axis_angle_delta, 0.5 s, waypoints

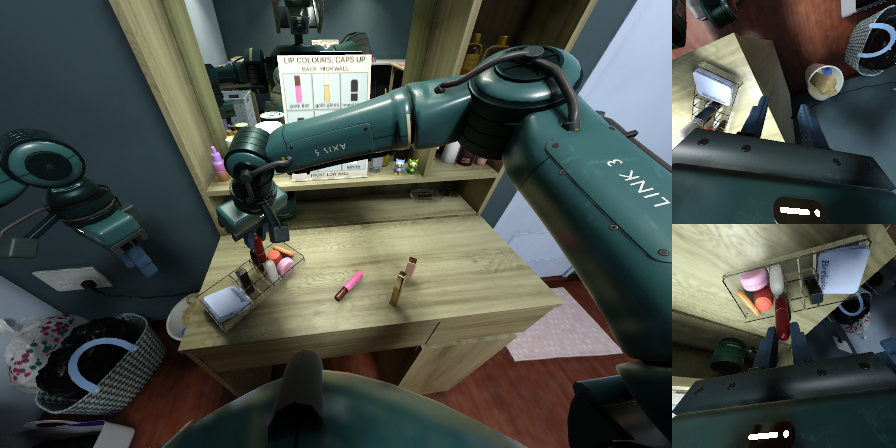R 460 117 884, 23 24 -94, -70 71 1, 18. L 417 321 881, 0 0 -100, 52 85 0, 42. Base. Head -7 41. Camera 113 -10 1213, 75 -9 -66, -12 -99 0

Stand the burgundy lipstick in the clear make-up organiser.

right position: -0.1 0.0 -4.8; rotation: 0.56 -0.82 -0.13 0.1; gripper: 0.0
left position: 0.0 0.0 0.0
base: 0.0 0.0 0.0
